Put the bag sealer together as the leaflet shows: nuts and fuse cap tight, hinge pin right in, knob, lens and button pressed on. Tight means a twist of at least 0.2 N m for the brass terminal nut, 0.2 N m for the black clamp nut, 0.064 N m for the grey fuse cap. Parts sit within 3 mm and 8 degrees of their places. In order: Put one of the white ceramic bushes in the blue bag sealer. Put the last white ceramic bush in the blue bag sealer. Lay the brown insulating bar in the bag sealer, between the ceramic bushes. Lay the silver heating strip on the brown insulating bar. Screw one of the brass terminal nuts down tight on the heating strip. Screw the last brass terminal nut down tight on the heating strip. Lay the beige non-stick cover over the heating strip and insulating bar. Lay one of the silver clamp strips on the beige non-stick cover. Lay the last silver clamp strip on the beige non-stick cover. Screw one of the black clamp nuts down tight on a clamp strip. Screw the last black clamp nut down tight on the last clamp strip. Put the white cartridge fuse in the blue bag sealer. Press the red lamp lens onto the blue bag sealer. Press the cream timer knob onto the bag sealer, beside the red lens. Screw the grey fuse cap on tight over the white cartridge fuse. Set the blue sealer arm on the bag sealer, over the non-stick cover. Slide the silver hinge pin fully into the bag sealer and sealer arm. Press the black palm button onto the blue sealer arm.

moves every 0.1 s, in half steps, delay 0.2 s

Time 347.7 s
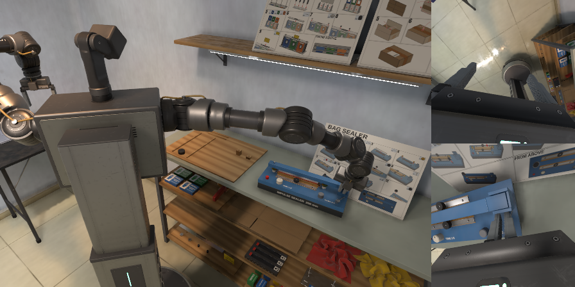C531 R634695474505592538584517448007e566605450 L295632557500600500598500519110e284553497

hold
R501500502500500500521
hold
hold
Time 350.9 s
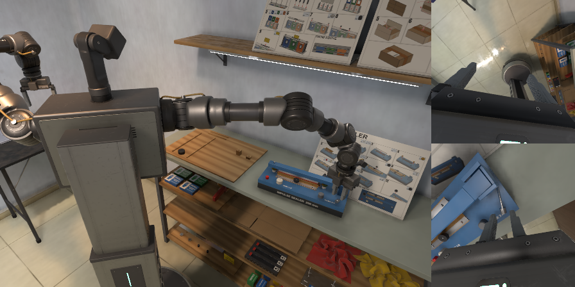C531 R627696466506600504555500417028e566595454 L295632557500600500598500519110e284553497

R500500500
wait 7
R498500501
hold
hold
hold
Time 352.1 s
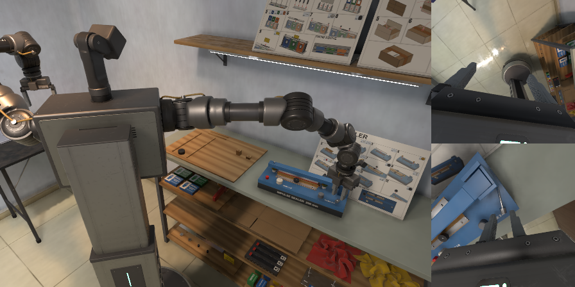C531 R627696466506600504555500417028e566595454 L295632557500600500598500519110e284553497

R500510500
R500522500498498501500
R501530502498496501500
R502532499
R500526500
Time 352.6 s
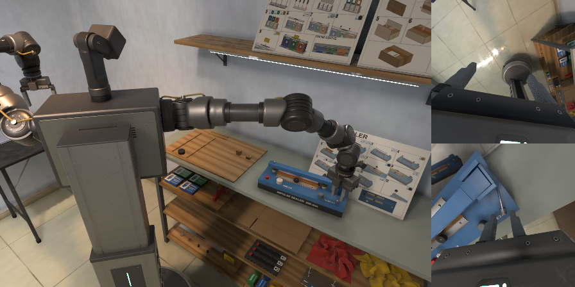C531 R627700466505600503556500417028e567598455 L295632557500600500598500519110e284553497

R500518500
R500510500
hold
hold
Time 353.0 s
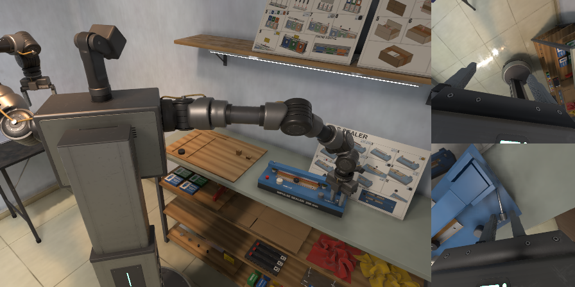C531 R627704466505600503557500418028e567601456 L295632557500600500598500519110e284553497

R500500500500500500480
hold
hold
hold
hold
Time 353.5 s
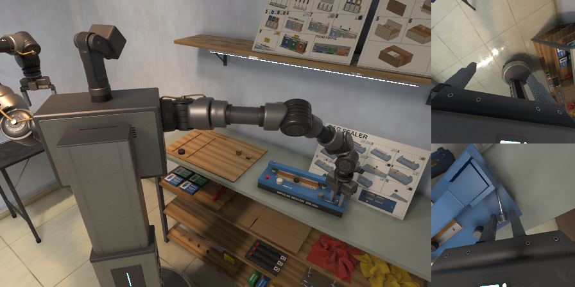C531 R627704466505600503557500418018e567601456 L295632557500600500598500519110e284553497

hold
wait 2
R496490495
R494480491
R496476489501494497500
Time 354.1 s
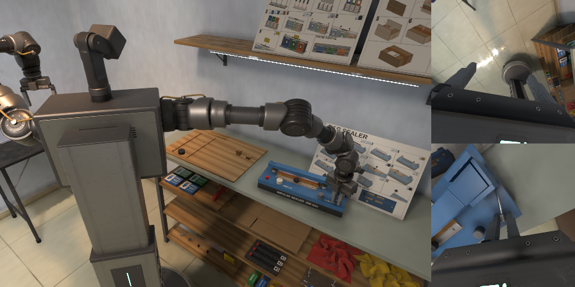C531 R627704466505600503557500418015e567601456 L295632558500600500598500519110e284553497

R497482493504488499500
R500488496504486499500
R503494497504486499500
R502496499504484499500
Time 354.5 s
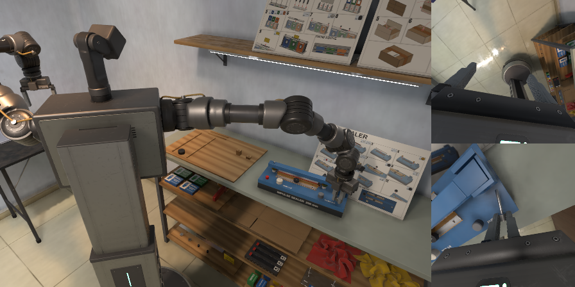C531 R627699464506600506563500423015e566597452 L295632557500600500598500519110e284553497

R501494497501484497500
R501494497501486497500
R503494497503486497500
R503494497503486497500
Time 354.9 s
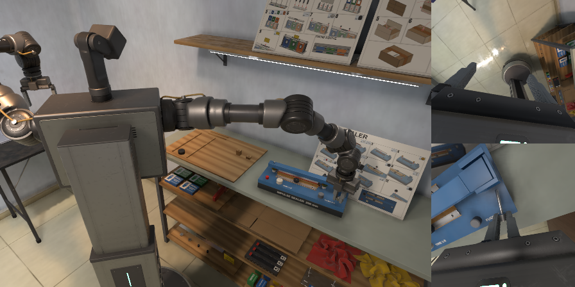C531 R627699464507599508571501429015e566595451 L295632557500600500598500519110e284553497

R503494497503486497500
R501494497503486497500
R501494497504484499500
R501494497504484499500
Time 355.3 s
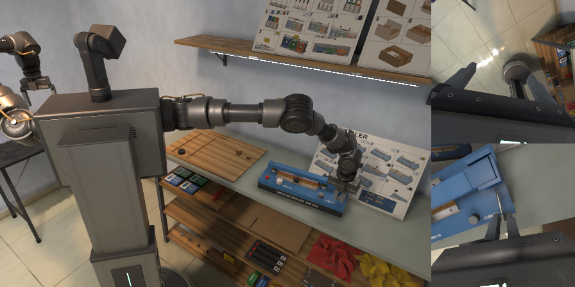C531 R627698463508599511578500437015e565594449 L295632557500600500598500519110e284553497

R502496499503486497500
R502496499501490497500
R501496497501492497500
hold
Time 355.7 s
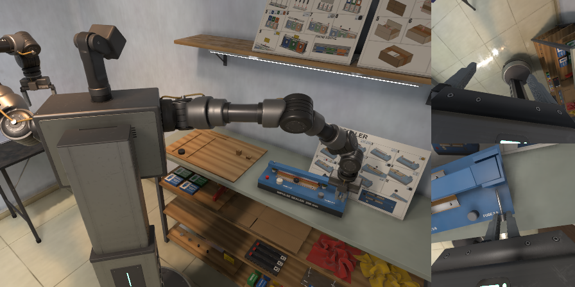C531 R628697463509599513584500446015e565594448 L295632557500600500598500519110e284553497

R500500500500498500500
R500500500
hold
hold
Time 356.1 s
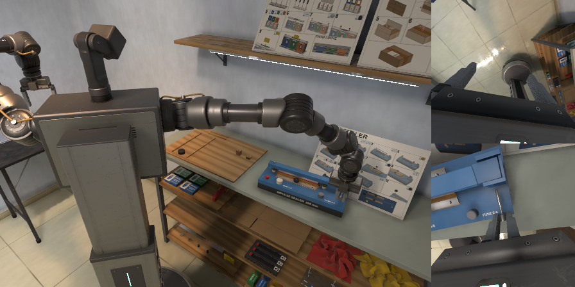C531 R628696462509599514585500448015e565594448 L295632557500600500598500519110e284553497

hold
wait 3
R501498504
R503498507
R504498509
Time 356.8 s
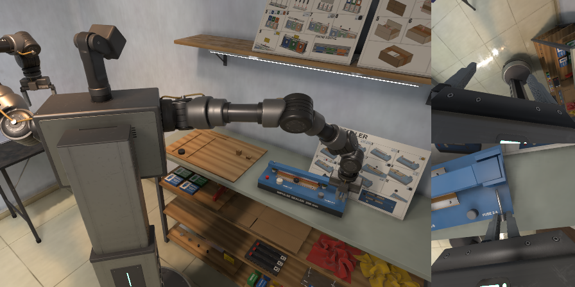C531 R628696463509599514585500448015e565594448 L295632557500600500598500519110e284553497

R503500507
R505500507
R504500505
R501500504
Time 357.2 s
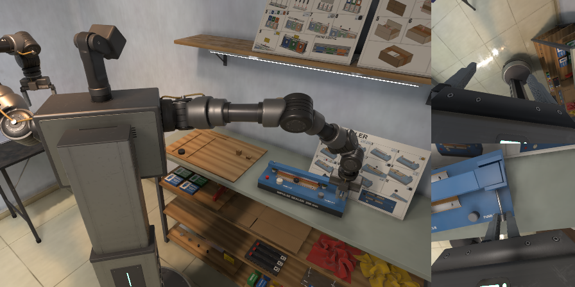C531 R629696464509599514585500448015e565594450 L295632557500600500598500519110e284553497

hold
hold
R500498500
hold
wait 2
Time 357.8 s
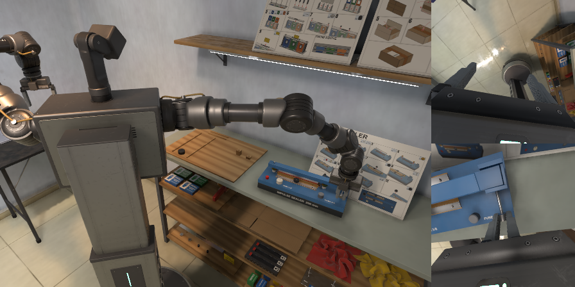C531 R629696465509599514585500448015e565594450 L295632557500600500598500519110e284553497

R501500504
R502500506
R503500507
R505500507
hold
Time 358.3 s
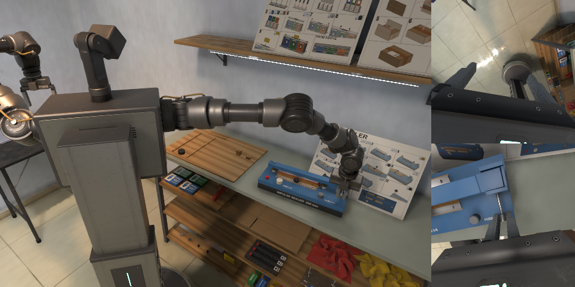C531 R630696466509599514585500448015e566595451 L295632557500600500598500519110e284553497

hold
R500498500
hold
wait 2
R502500506
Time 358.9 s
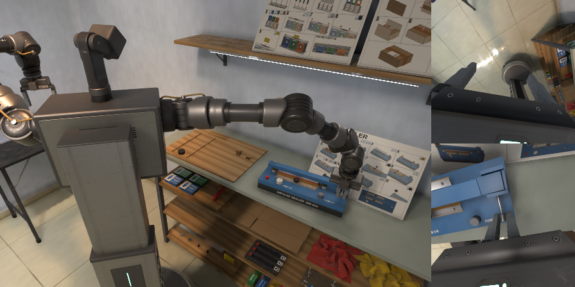C531 R630696466509599514585500448015e566595452 L295632557500600500598500519110e284553497

R506500510
R508500514
R508500514
R508500514
R507498512
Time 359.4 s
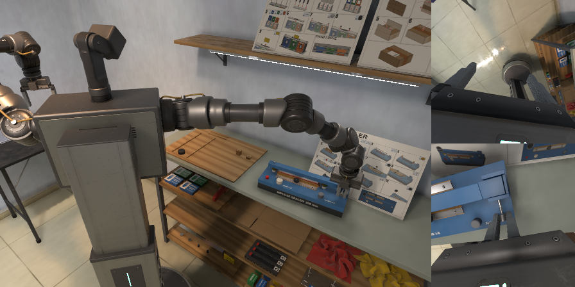C531 R632696469509599514585500448015e567596454 L295632557500600500598500519110e284553497

R506498510
R506500509
R505500507
R505500507
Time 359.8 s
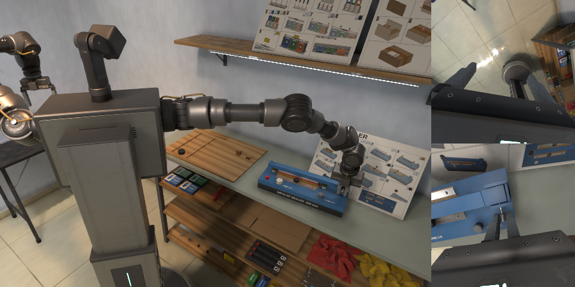C531 R633696471509599514585500448015e567597457 L295632557500600500598500519110e284553497

hold
hold
R500498500
hold
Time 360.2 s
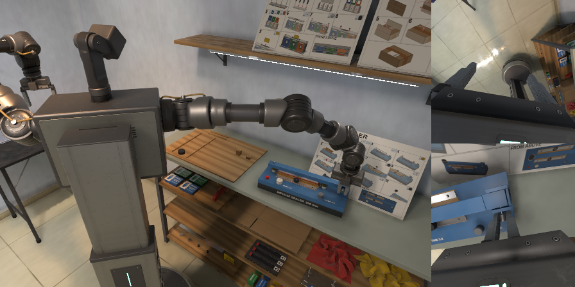C531 R634696472509599514585500448015e567598458 L295632557500600500598500519110e284553497

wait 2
R501500504
R505500507
R506500509
R505500507
hold
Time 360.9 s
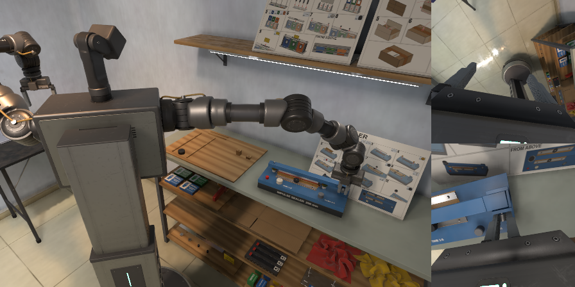C531 R635696473509599514585500448015e568599459 L295632557500600500598500519110e284553497

hold
R502498506 L499500498
hold
hold
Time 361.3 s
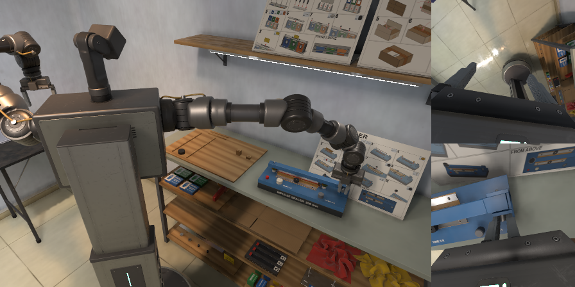C531 R635696474508599513585500448015e568599460 L295632557500600500598500519110e284553497

hold
R502500506502500499511
hold
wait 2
R497496499
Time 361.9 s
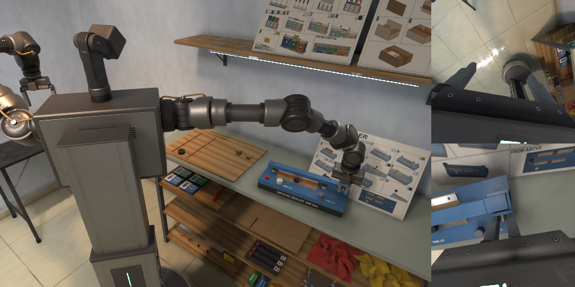C531 R635696474508599513585500448026e568599460 L295632557500600500598500519110e283553497

R491490489
R481478484499498498527
R468462489499492498500 L500500500
R450460509499482498500e485430478
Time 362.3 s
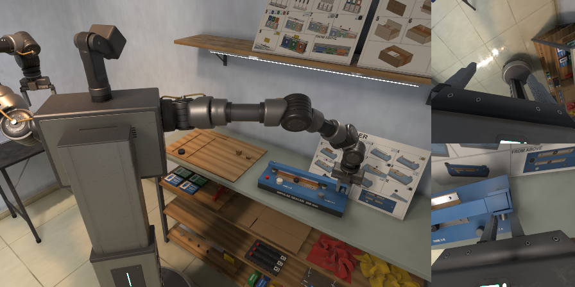C531 R634695472509599513585500448032e567595456 L295632557500600500598500519110e283553497

R432474534497470497500e482428488 L498500501
R419492550494464496500
R418500553495462498500
R419500550495462498500
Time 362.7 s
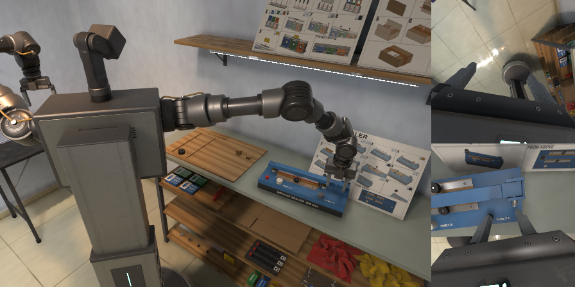C531 R619688478509599512594496466053e563581453 L295632557500600500598500519110e284553497

R419500550497462497500
R416500549497464497500
R414500550497462497500
R417498551496462500500
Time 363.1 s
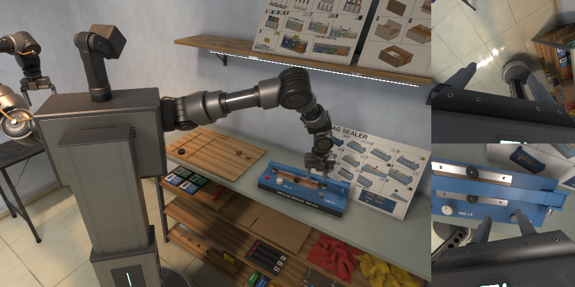C531 R604689487508599512599493490053e561573454 L295632557500600500598500519110e284553497

R420500552496462500500
R418500553495462498500
R417498551497462497500
R418498548497464499500
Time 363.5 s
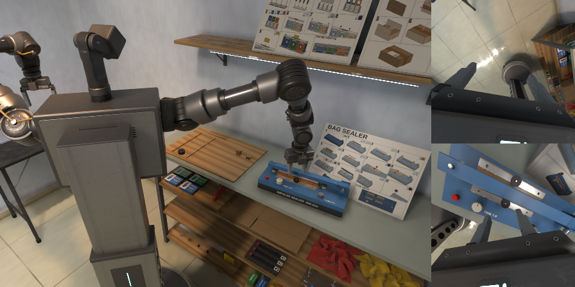C531 R584688500507599510597491522053e561569460 L295632558500600500598500519110e284553497

R418498548496464500500
R415500552495462498500
R417504551497462497500
R417516551497462499500
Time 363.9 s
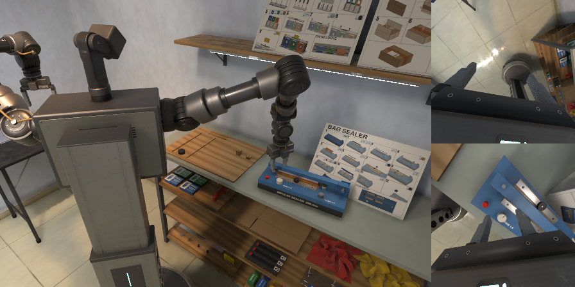C531 R568688509506599509589490545053e562569467 L295632557500600500598500519110e284553497

R418530553496462500500
R417540551496462500500
R419540550497464499500
R419538550497462499500
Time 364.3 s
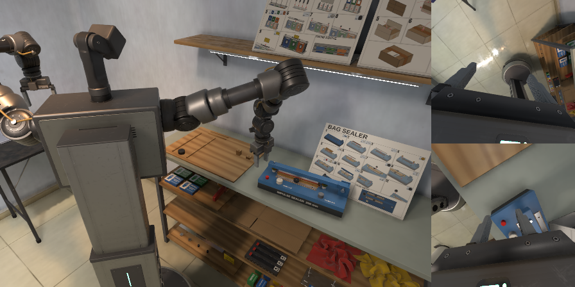C531 R550692520505600508572491569053e565579479 L295632557500600500598500519110e284553497

R419536550497462499500
R417532551497464499500
R417530551497462497500
R417524551497462497500
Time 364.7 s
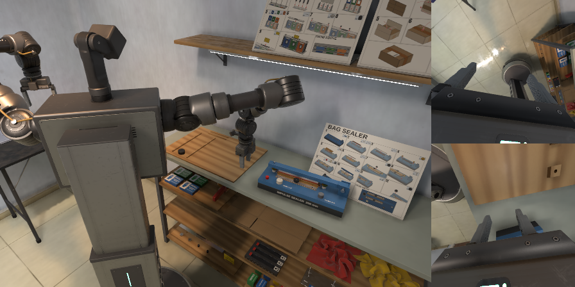C531 R531701532504600507547492588053e567599494 L295632557500600500598500519110e284553497

R418518553497462499500
R423512549497466499500e459582581
R430508541497470499500e458542582
R438502538497472499500e461512579
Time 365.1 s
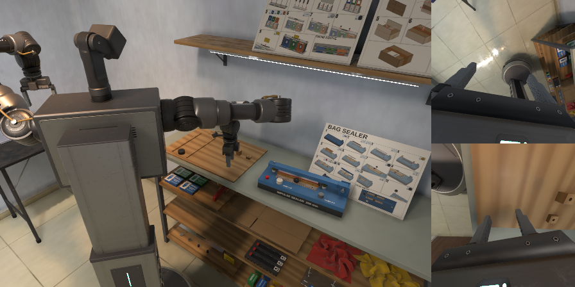C531 R515705542503600505524494597053e561622510 L295632558500600500598500519110e284553497

R432500540497470499500e452504584 L499500498
R426498545497466499500e444496590 L499500498
R418498548497462499500e436490593
R419500550497462499500e432484588
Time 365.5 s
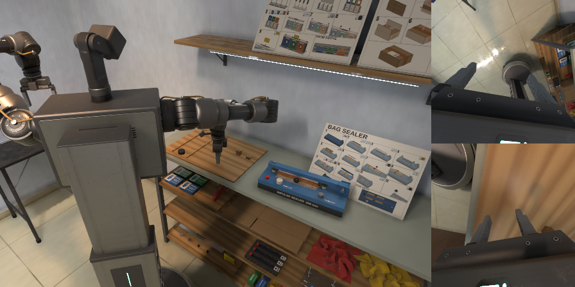C531 R501706551503600504501496600053e550624529 L295632557500600500598500519110e283553497

R417500551498462501500e428474583
R416500549498462501500e424466578
R418498548498462501500e419464572
R418498548498464501500e415458567
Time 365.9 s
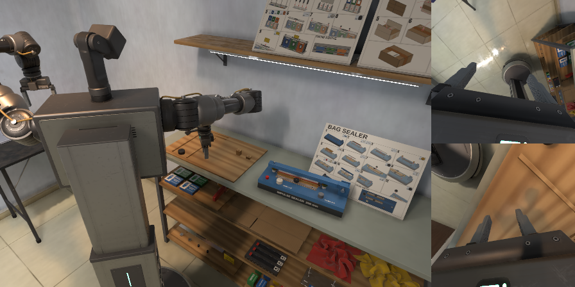C531 R483706562502600503473498596053e534619547 L295632557500600500598500519110e283553497

R419500550498464501500e414466559 L500500500
R419498550498462501500e417486546
R426498545499466503500e428494536
R439500536499472503500e441500526
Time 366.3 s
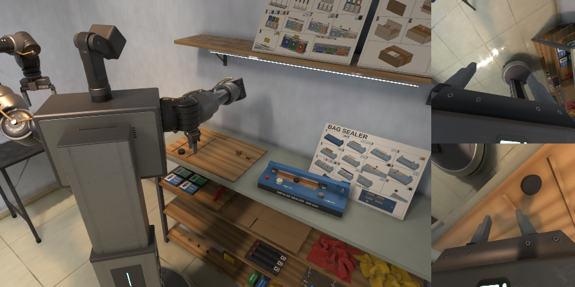C531 R465706573501600501447499585053e516612560 L295632557500600500598500519110e283553497

R458500525500480500500e457500517
R473498518500488500500
R486500508500494500500
hold
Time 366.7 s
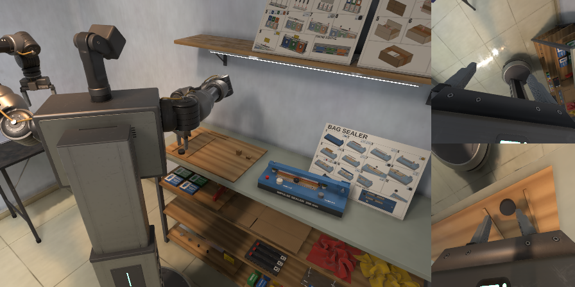C531 R454706580500600500432500574053e505612564 L295632557500600500598500519110e284553497

R500500500
hold
hold
R500510500
R501524502
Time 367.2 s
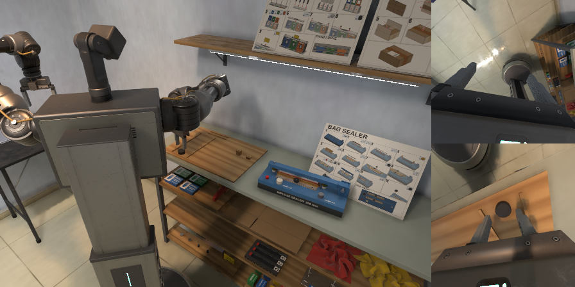C531 R452706581500600500431500572053e505612564 L295632557500600500598500519110e284553497

R501534502
R501538502
R500530500
R500522500
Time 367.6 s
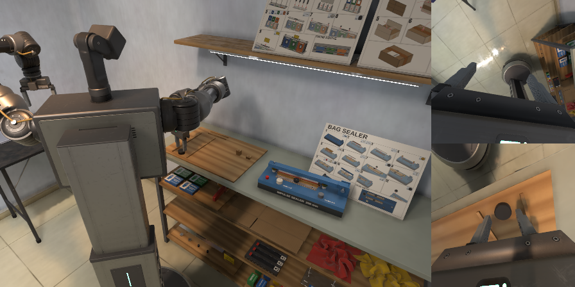C531 R452711581500600500431500572053e504616564 L295632557500600500598500519110e284553497

R498510501501498502500
hold
hold
R502500499500500500477
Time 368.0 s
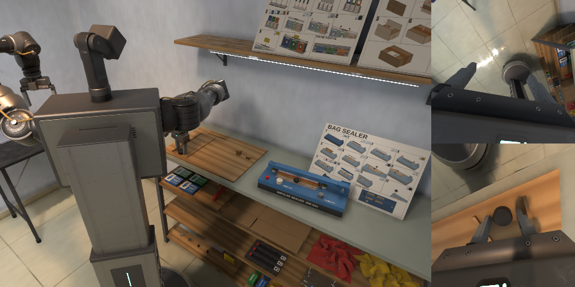C531 R452715581500600500431500572053e504618564 L295632557500600500598500519110e284553497

hold
hold
hold
hold
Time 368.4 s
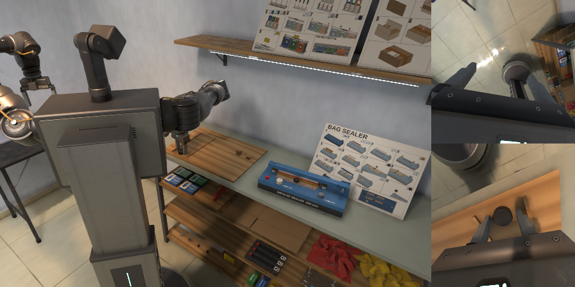C531 R452715581500600500430500572039e504618564 L295632557500600500598500519110e284553497

hold
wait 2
R502484499
R509470494500498500500
R534462482500486500500
